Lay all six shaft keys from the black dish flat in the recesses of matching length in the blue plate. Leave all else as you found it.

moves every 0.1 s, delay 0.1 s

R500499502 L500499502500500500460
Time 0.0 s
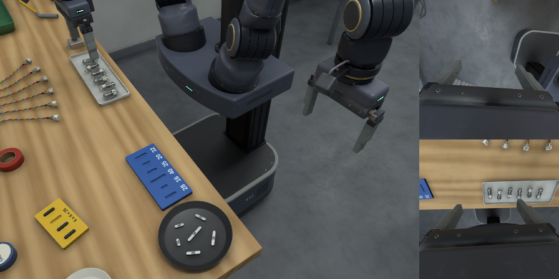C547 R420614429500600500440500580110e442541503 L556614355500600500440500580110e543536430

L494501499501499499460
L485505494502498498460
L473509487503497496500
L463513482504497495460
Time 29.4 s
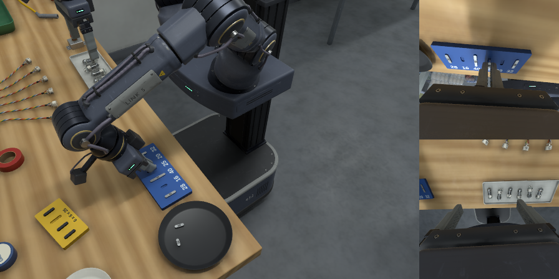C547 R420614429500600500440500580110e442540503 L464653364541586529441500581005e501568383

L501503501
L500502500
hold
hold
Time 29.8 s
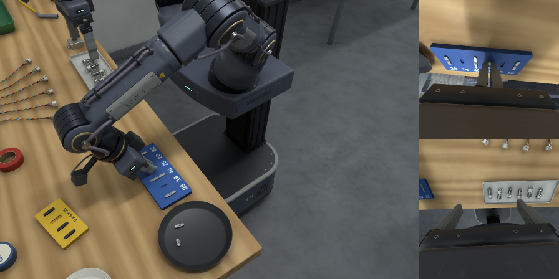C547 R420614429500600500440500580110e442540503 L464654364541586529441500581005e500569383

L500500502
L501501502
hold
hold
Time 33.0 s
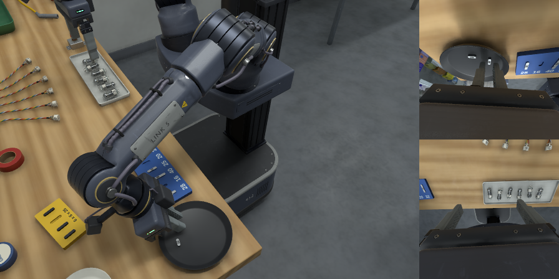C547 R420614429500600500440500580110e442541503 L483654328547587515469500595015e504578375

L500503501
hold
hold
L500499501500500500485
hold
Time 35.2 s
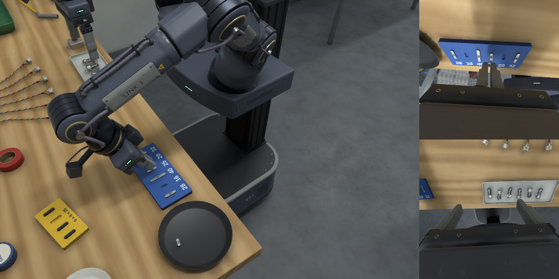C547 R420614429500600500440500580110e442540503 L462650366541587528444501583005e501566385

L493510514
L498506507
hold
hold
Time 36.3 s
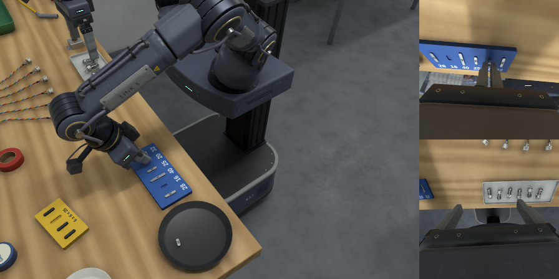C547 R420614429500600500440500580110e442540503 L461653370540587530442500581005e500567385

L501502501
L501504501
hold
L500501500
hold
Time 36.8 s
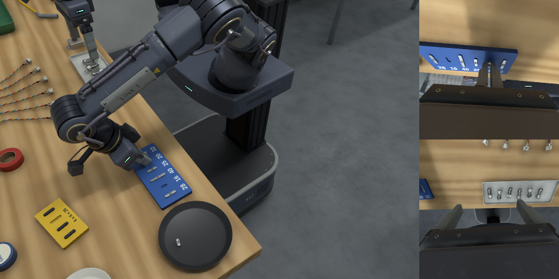C547 R420614429500600500440500580110e442540503 L461654370540587530442499581005e499567384

L499501501499500500500
L500502502
hold
L501501501
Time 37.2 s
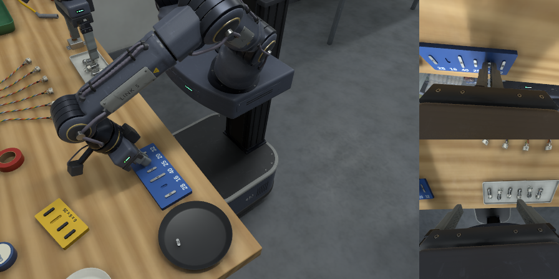C547 R420614429500600500440500580110e442540503 L461655370540587529442500581005e499567384

hold
hold
L501500501500500500510
L501499501
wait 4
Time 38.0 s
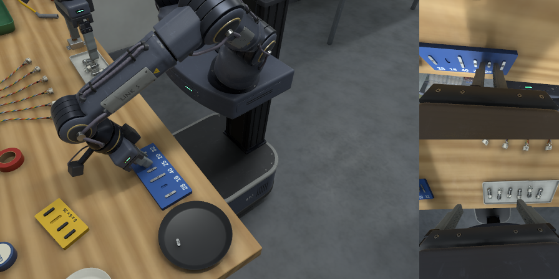C547 R420614429500600500440500580110e442540503 L461655370540587529442500581015e499567384

hold
L500499501
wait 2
L502491498500497500500
L503484494500494500500
L507484486499489500500
L510489480499485500500
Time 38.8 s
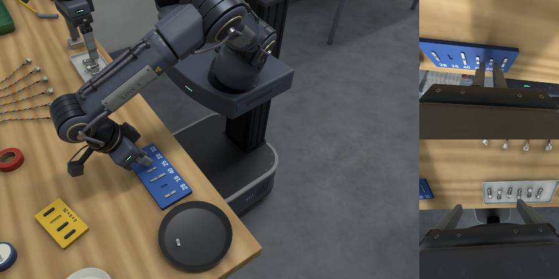C547 R420614429500600500440500580110e442540503 L461651368539587531437500578015e501566384

L511493476499482500500
L511495475499481500500
L512497474499481501500
L511498475499481501500
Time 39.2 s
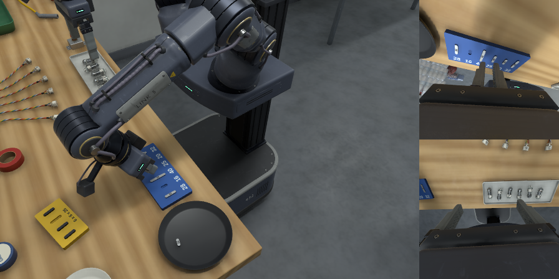C547 R420614429500600500440500580110e442540503 L466648357529587539419501559015e505568381

L512498475499481500500
L511498475498481500500
L512499475498481500500e510511490
L512500476499481500500
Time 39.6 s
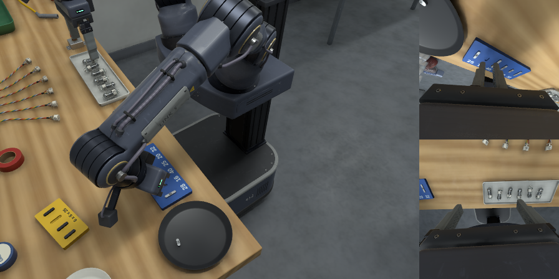C547 R420614429500600500440500580110e442540503 L471648346517588544406501534015e509572378

L511501476499481501500
L511501476498481501500
L512501476499481500500
L511501476499481500500
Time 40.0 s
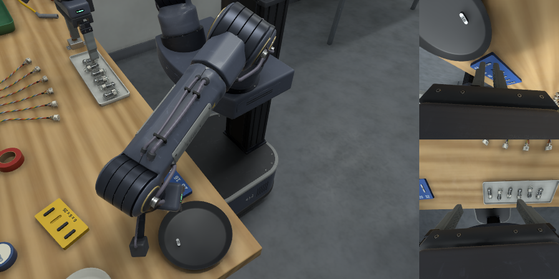C547 R420614429500600500440500580110e442540503 L475648336504589546400501507015e512577374

L511502475499481500500
L511503476498482500500
L510504478498483501500
L508504482499486501500
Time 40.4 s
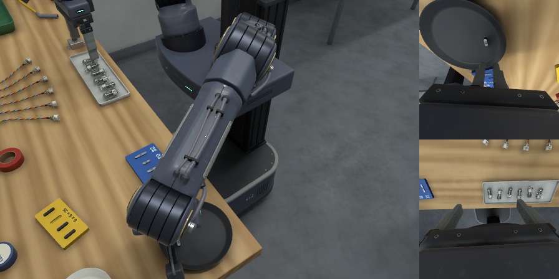C547 R420614429500600500440500580110e442540503 L480650325492590544402501480015e515583370

L506505488499490500500
L504505493499494500500
L502503497500497500500
L501500500500499500500
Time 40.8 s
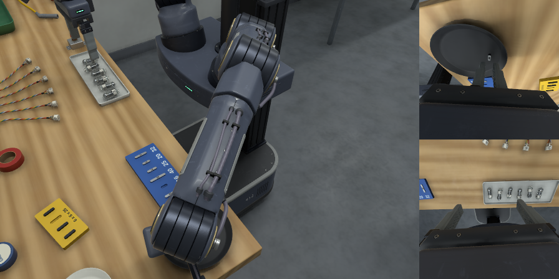C547 R420614429500600500440500580110e442540503 L482652320486590541405500468015e516587369

hold
hold
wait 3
L499499502
hold
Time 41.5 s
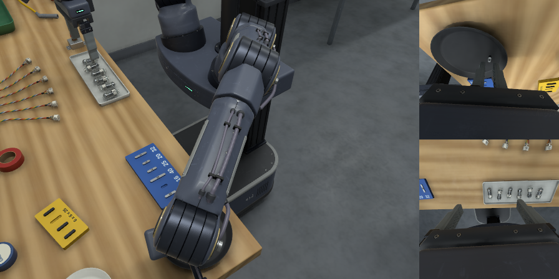C547 R420614429500600500440500580110e442540503 L482652320486590542406500467015e516587369

hold
hold
L501503502
L501506502
L501507501
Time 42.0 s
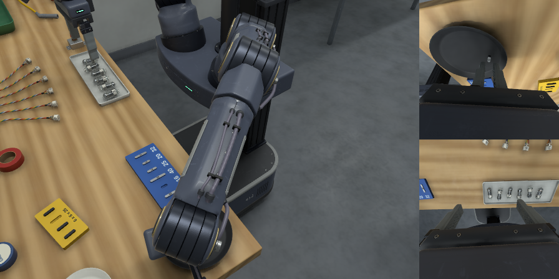C547 R420614429500600500440500580110e442540503 L482653320486590541406500467015e516587369

L500505501
hold
L500500502
L500500502500500500485
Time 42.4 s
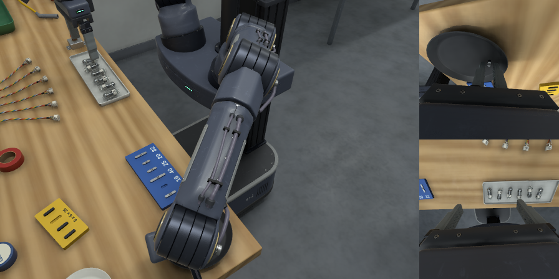C547 R420614429500600500440500580110e442540503 L482655320486590542406500467015e516588368

hold
hold
hold
hold
hold
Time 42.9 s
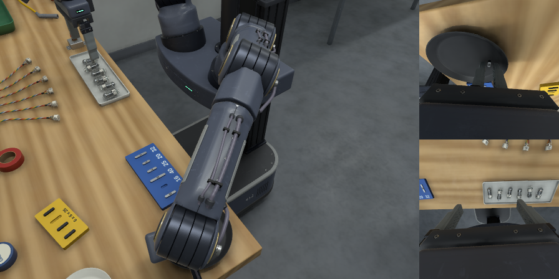C547 R420614429500600500440500580110e442540503 L482656320486590542406500467015e516588368

hold
hold
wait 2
L500490503499502500500
L499482506499505500500
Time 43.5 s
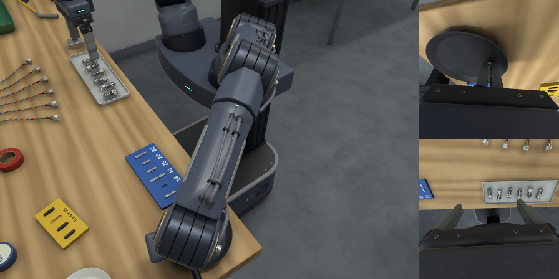C547 R420614429500600500440500580110e442540503 L482656320486590542405500467005e516587369

L498481511500510500500
L497486516501516500500
L496491518500519500500
L496493519500519500500
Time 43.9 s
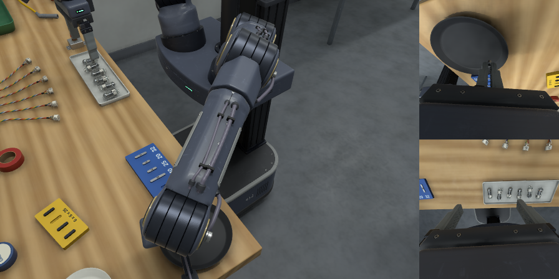C547 R420614429500600500440500580110e442540503 L481649324493590543401500484005e514582371

L496495519500519500500
L495496519500519500500
L495497519500519500500
L496498518500519500500
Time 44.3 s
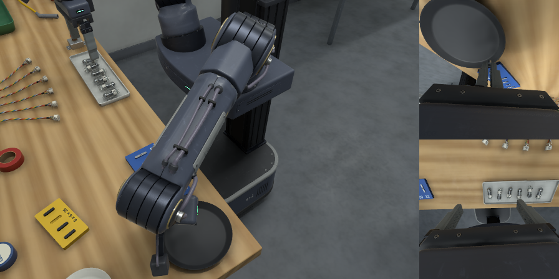C547 R420614429500600500440500580110e442540503 L479647332505590543401500512005e512576374

L496499518500519500500
L496499518500519499500
L496499518500519500500
L496500519500519500500
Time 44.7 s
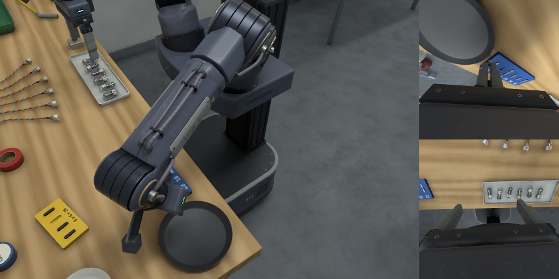C547 R420614429500600500440500580110e442540503 L477648339517590540408500539005e510572378

L496501519500519500500
L495501518500519500500e499493505
L495502519500519500500
L496504518500518500500
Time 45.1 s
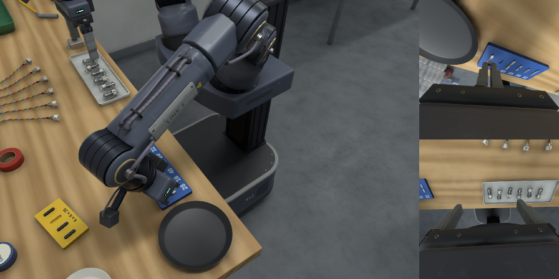C547 R420614429500600500440500580110e442540503 L475648346528590534422500563005e510568380

L497505516500516500500
L497505514500514500500
L498507511500510500500
L498507507500506500500
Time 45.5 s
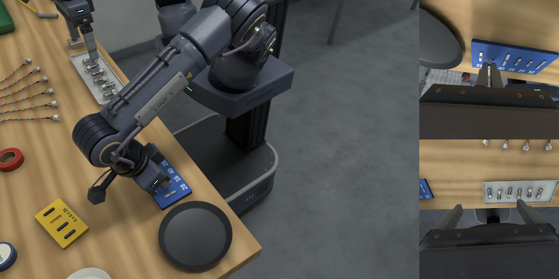C547 R420614429500600500440500580110e442540503 L474651352535590527438500579005e508566382

L500505503
hold
hold
hold
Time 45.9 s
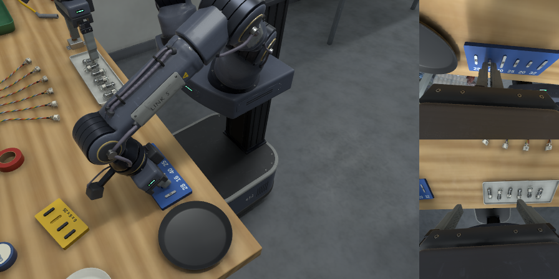C547 R420614429500600500440500580110e442540503 L474653353536590526441500581005e508566382

L500501502
L500503502
L500503501
L500501500
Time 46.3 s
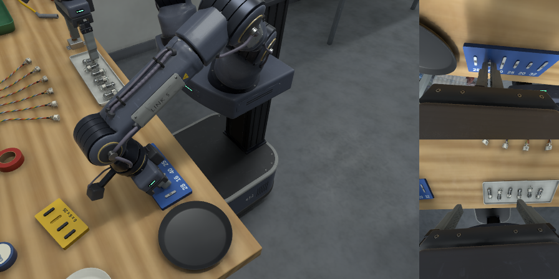C547 R420614429500600500440500580110e442540503 L474654353536590526441500581005e508567382

hold
L500499502
L500500502
L500501501
hold
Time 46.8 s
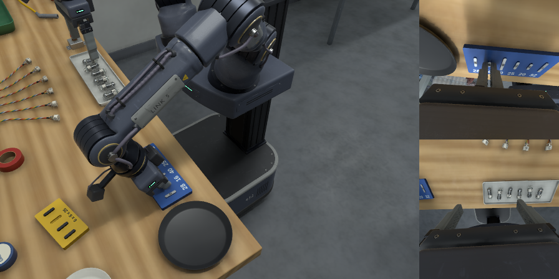C547 R420614429500600500440500580110e442540503 L473655353536590526441500581005e508567382

hold
hold
L501499501500501500510
L501498501
hold
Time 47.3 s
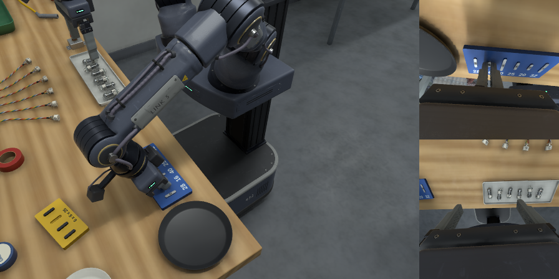C547 R420614429500600500440500580110e442540503 L474655353536590526442500581012e508567382

L500497502
L500490502
L500481501
L500470501
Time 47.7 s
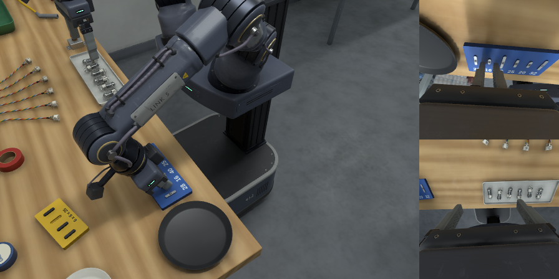C547 R420614429500600500440500580110e442540503 L474651353536590526442500581015e508565383

L500463501
L500459501
L500462501
L501469502
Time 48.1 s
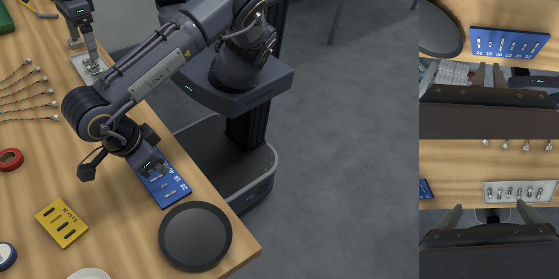C547 R420614429500600500440500580110e442540503 L473636353536590526442500581015e510560387

L501477502
L500487502
hold
hold
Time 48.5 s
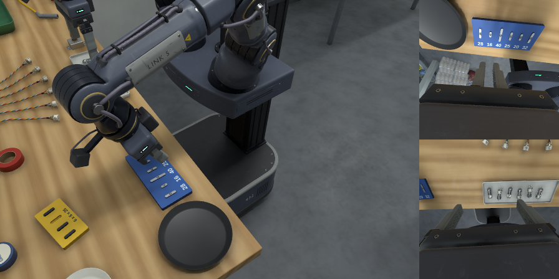C547 R420614429500600500440500580110e442540503 L473629353536590526442500581015e511559388

hold
hold
hold
hold
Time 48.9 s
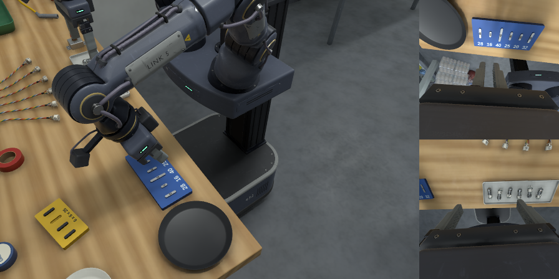C547 R420614429500600500440500580110e442540503 L473630353536590526442500581015e510559388

hold
hold
hold
hold
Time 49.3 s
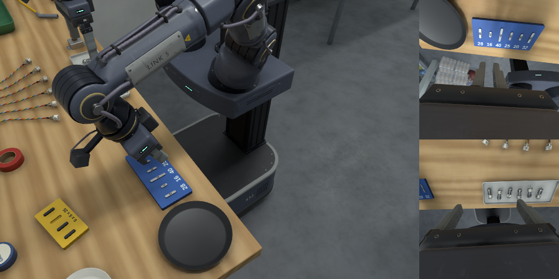C547 R420614429500600500440500580110e442540503 L473630353536590526442500581015e510559388

done
